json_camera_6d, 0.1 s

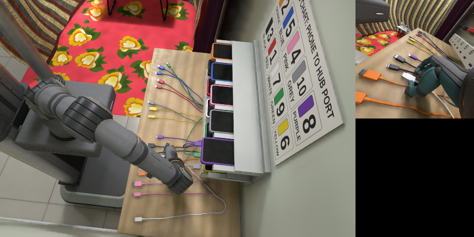R -56 148 850, -37 34 86, 18 -89 43, 14, tips 14 20 91, 14 58 92, 5 37 62. Base. Camera 832, 4 -46 -89
{"arm": {"position": [-0.056, 0.148, 0.850], "rotation": [-0.911, -0.316, -0.266, 0.183, -0.886, 0.426], "gripper": 0.014, "thumb": [0.014, 0.020, 0.091], "index": [0.014, 0.058, 0.092], "middle": [0.005, 0.037, 0.062]}, "base": [0.000, 0.000, 0.000]}

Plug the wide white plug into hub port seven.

{"arm": {"position": [-0.058, 0.152, 0.862], "rotation": [-0.910, -0.318, -0.265, 0.184, -0.885, 0.427], "gripper": 0.014, "thumb": [0.014, 0.020, 0.091], "index": [0.014, 0.059, 0.092], "middle": [0.005, 0.037, 0.062]}, "base": [0.000, 0.000, 0.000]}
